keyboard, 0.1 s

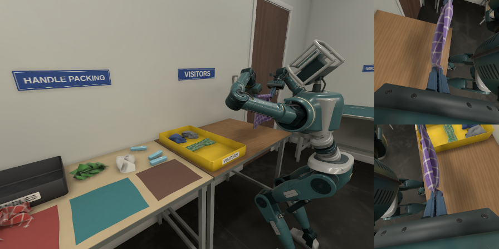R 620 192 1262, -46 82 -35, -62 -1 79, 3. L 450 193 1124, 44 83 35, 61 1 -79, 2. Base. Camera 1287, -1 30 95, 100 2 0

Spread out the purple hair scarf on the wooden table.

R> d8 f2 s9 z3 L> d6 f2 s10 x2
